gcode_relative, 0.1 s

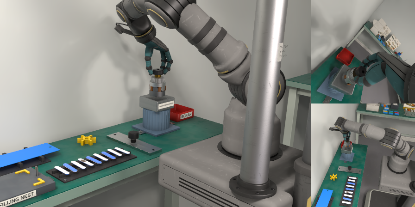R 471 -80 987, 0 0 -100, -13 -99 0, 32, tips 13 19 104, 20 62 105, 5 65 105. Base. Camera -483 821 1264, 70 -66 -28, -68 -73 3

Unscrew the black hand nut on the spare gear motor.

G91 G1 X0.5 Y0.1 Z0.3 A0.0 B0.0 C7.5 S29.5
